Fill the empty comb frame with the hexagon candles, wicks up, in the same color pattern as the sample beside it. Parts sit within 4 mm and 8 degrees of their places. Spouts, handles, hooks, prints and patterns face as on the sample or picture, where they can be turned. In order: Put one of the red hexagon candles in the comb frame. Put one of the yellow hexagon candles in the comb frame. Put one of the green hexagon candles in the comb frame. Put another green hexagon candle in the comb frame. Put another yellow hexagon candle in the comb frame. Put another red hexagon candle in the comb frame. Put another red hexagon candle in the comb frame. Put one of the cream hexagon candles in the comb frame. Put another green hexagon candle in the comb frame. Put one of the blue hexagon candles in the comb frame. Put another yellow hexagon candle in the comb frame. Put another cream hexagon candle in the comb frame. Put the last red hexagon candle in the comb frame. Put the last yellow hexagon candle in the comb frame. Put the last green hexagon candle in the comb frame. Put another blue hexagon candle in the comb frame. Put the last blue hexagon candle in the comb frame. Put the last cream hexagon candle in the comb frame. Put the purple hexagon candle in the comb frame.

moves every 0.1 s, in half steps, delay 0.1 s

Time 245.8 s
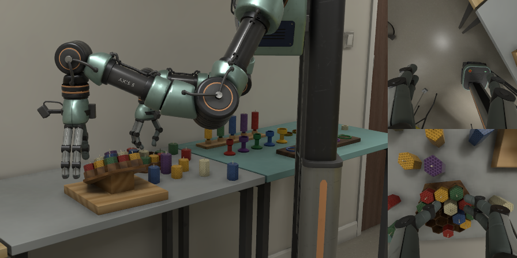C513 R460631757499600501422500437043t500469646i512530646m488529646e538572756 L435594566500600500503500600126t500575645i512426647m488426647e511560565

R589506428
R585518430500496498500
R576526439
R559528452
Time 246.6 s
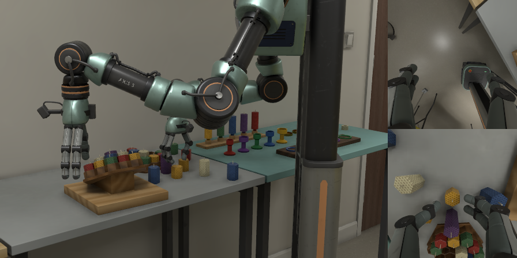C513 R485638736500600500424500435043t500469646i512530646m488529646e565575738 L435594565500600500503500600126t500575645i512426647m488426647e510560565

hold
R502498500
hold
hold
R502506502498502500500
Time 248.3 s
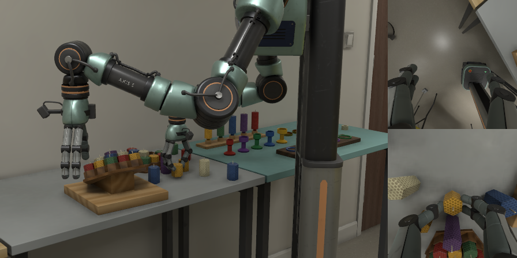C513 R486644737500600500423500436029t500477645i512523646m488523646e565576737 L435594566500600500503500600126t500575645i512426647m488426647e511560565

R481420519500512500500
R466420534500522500500t500515495i500487496m500487496
R453432545500528500500t500512496i500490497m500489497
R440448554500534500500t500514496i500489497m500488497
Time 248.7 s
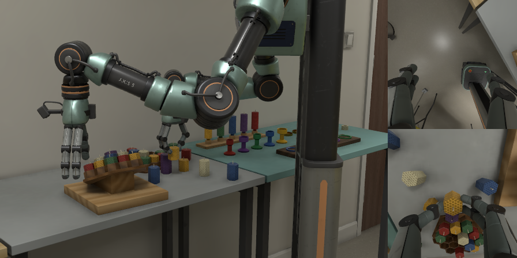C513 R481628740500600500418500443028t500478644i512523646m488523646e561575745 L435594566500600500503500600126t500575645i512426647m488426647e511560565

R438470558500536500500t500516495i500488497m500487497
R436484561500538500500t500517494m500487496
R438494558500538500500t500511497i500491498m500491498
R438498556500538500500t500509497i500492498m500492498
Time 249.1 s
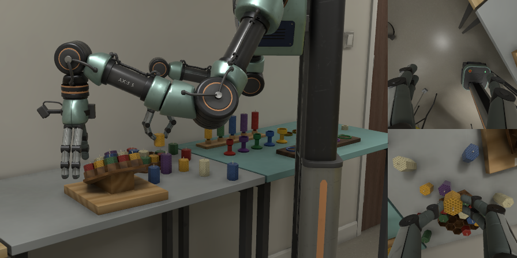C513 R468621752500600500406500466028t500478645i512523646m488523646e547572758 L435594566500600500503500600126t500575645i512426647m488426647e511560565

R438498556500538502500t500508497i500493498
R438500558500536502500t500509497
R438502558500536502500t500510497i500492498
R434512559500538500500t500511496i500491497m500490497
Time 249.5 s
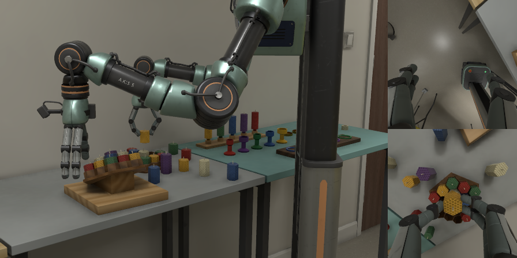C513 R454621764500600500400500493029t500477645i512523646m488523646e534569762 L435594566500600500503500600126t500575645i512426647m488426647e511560565

R438524558500538500500t500512496
R442536554502536502500
R447542548502532502500
R464536533502522502500i500491498
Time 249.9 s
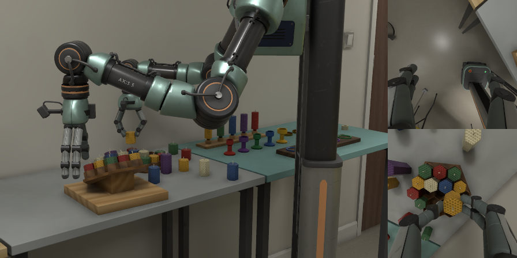C513 R440626777500600499402501521029t500477645i512523646m488523646e518564761 L435594566500600500503500600126t500575645i512426647m488426647e511560565

R477526522500514502500
R491514511
hold
R502498500502500500500t500508498i500494498m500493498
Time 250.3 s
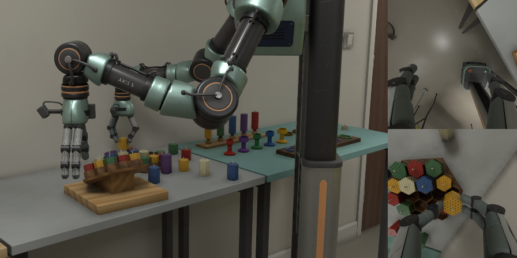C513 R434632782500600499405500532029t500477645i512523646m488523646e510561760 L435594566500600500503500600126t500575645i512426647m488426647e511560565

hold
hold
hold
R504500498500498500500
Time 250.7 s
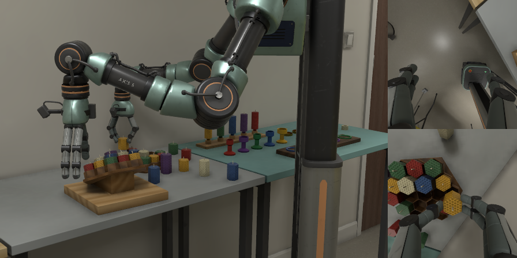C513 R434632782500600500405500532029t500477645i512523646m488523646e510561760 L435594566500600500503500600126t500575645i512426647m488426647e511560565

R504504498500496500500
R504512500
R502518500500498500500
R502522500
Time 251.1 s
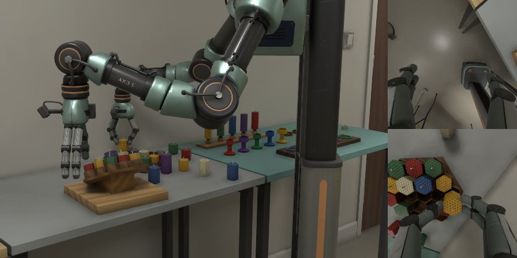C513 R434635782500600500405500530029t500477645i512523646m488523646e509561759 L435594566500600500503500600126t500575645i512426647m488426647e511560565

R502524500
R502524500
R502522498
R502522500500500502500
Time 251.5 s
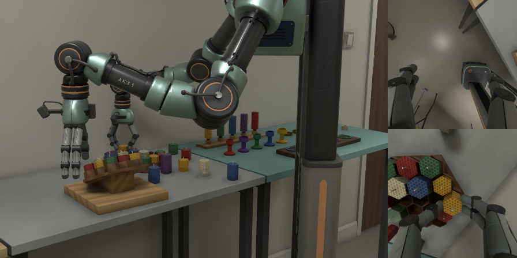C513 R434640782500600500405500530029t500477645i512523646m488523646e508561758 L435594566500600500503500600126t500575645i512426647m488426647e511560565

R502520500
R502514500
R502506500
hold
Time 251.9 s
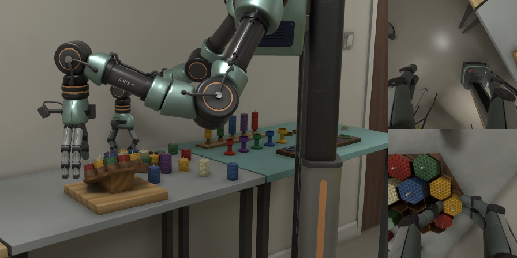C513 R434644782500600500405500530029t500477645i512523646m488523646e506560757 L435594566500600500503500600126t500575645i512426647m488426647e511560565

Rt500509497i500494499
Rt500510497m500492498
hold
Rt500508498i500494499m500494499
Rt500503499i500498499m500498499
Rt500499500i500501500m500501500
R502496500t500498500i500502500m500502500
R502490500t500497500i500503500m500503500
R502476498t500496500i500504500m500504500
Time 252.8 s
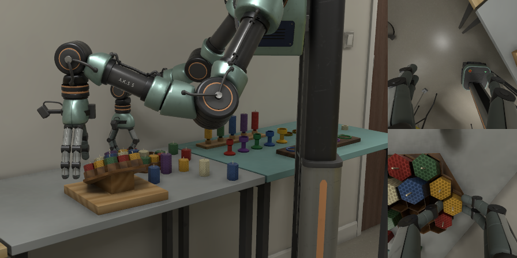C513 R434644782500600500405500530033t500475645i512525646m488525646e506560757 L435594566500600500503500600126t500575645i512426647m488426647e511560565

R502464494500498500500t500494500i500505500m500504500
R496460478500496500500i500503500m500503500
R491462459500494500500i500502500m500502500
R483474435500490500500
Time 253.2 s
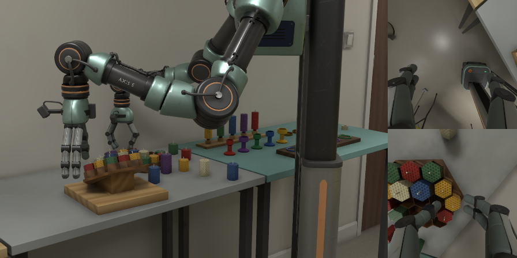C513 R433637779500600500404500528043t500469645i512529646m488529646e508562757 L435594566500600500503500600126t500575645i512426647m488426647e511560565

R478486417500488500500
R473494404500486500500
R473496404500486500500
R476498409500486500500
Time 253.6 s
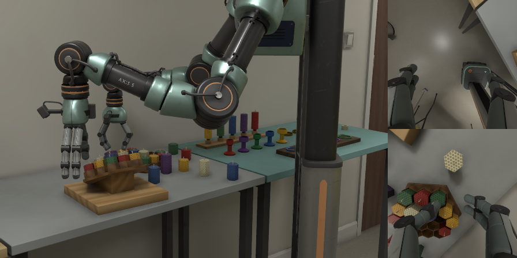C513 R428635761500600500402500519044t500469645i512530646m488530646e507564748 L435594566500600500503500600126t500575645i512426647m488426647e511560565

R481498423500488500500
R486498445500492500500
R492498467498496500500
R497498484498498500500
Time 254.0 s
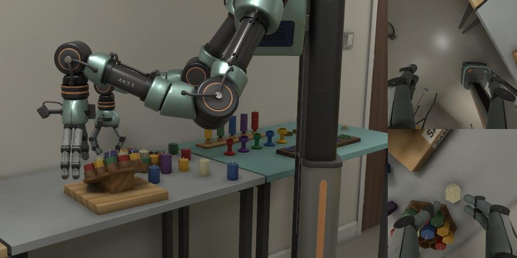C513 R424635746500600500401500512044t500469645i512530646m488530646e503565738 L435594566500600500503500600126t500575645i512426647m488426647e511560565

R500498496
R502498500
hold
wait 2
R502506502500504500500
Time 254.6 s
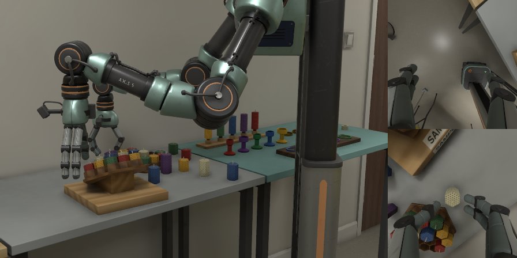C513 R424635745500600500401500511044t500469645i512530646m488530646e502565737 L435594566500600500503500600126t500575645i512426647m488426647e511560565

R504514502500506500500
R504522502500506500500t500504500i500497500m500497500
R502528500500506500500t500503500
R502526500t500505500i500495500m500495500
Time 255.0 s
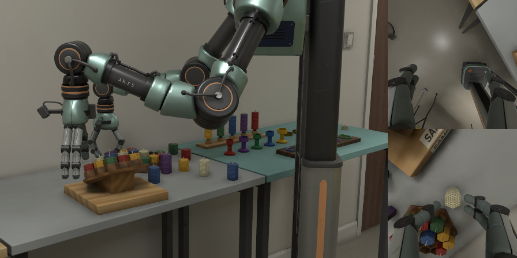C513 R424638745500600500401500514043t500469645i512529646m488529646e502565736 L435594566500600500503500600126t500575645i512426647m488426647e511560565

R502516500t500505500i500495500m500495500
R502506502t500505500m500495500
Rt500504499m500497499
R504496502t500513496i500490497m500490497
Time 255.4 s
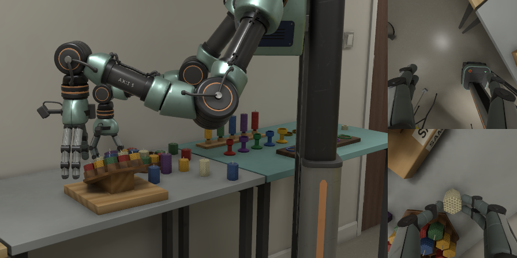C513 R424642745500600500401500516032t500475645i512524646m488524646e501564736 L435594566500600500503500600126t500575645i512426647m488426647e511560565

R504490502t500520492i500484495m500485495
R504476506
R509460513500502502500t500518493m500485495
R520444531500504502500t500517494m500485496
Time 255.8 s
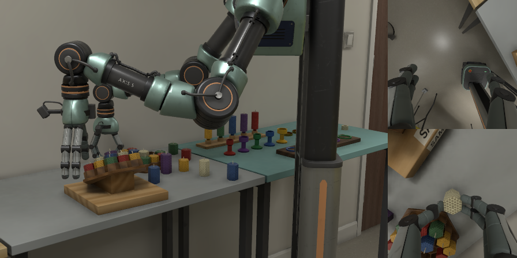C513 R424640745500600500401500516028t500478644i512523646m488523646e502564737 L435594566500600500503500600126t500575645i512426647m488426647e511560565

R531432548500508500500i500486496m500486496
R541430563500510498500t500516494
R547436577500510500500
R550456583500510500500t500516495i500487496m500487496
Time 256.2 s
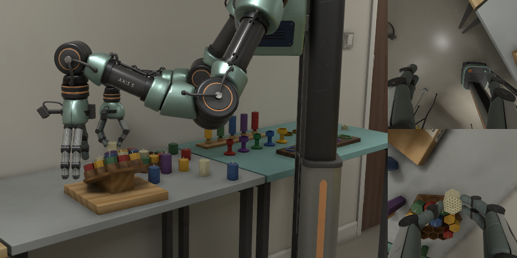C513 R429627755500600500402500521028t500477645i512523646m488523646e509567745 L435594566500600500503500600126t500575645i512426647m488426647e511560565

R550474585500512500500t500515495
R545496577500512498500
R539512563500508500500i500488497
R529518546500506500500
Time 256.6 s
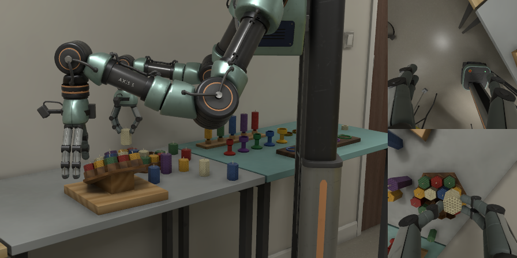C513 R439621772500600500404500529028t500477645i512523646m488523646e518565759 L435594566500600500503500600126t500575645i512426647m488426647e511560565

R520516529500504500500
R511508513t500514496m500488497
R504502504
Ri500489497m500489497
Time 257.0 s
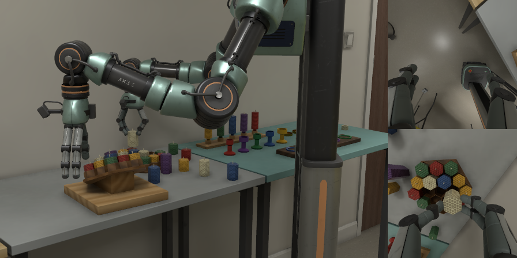C513 R443624779500600500405500532028t500477645i512523646m488523646e522564764 L435594566500600500503500600126t500575645i512426647m488426647e511560565

Rt500513496i500490497m500490497
Rt500512496i500491497m500491497
Rt500511496
Rt500510497i500492498m500492498
R502502500
R500506498
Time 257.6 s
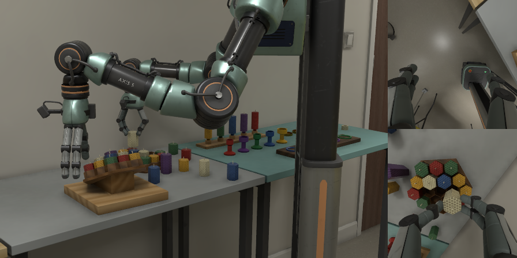C513 R443625779500600500405500532029t500477645i512523646m488523646e522564764 L435594566500600500503500600126t500575645i512426647m488426647e511560565

R500516498
R502524498
R502528500
R502530500500498500500
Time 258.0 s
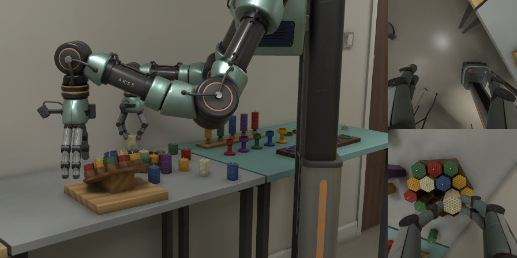C513 R443629778500600500405500532029t500477645i512523646m488523646e521565763 L435594566500600500503500600126t500575645i512426647m488426647e511560565

R502532500
R502532500
R502530500
R502526500
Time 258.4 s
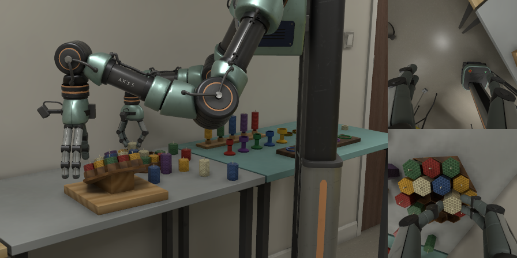C513 R443636779500600500405500531029t500477645i512523646m488523646e520565761 L435594566500600500503500600126t500575645i512426647m488426647e511560565

R502520500
R502510500
hold
hold
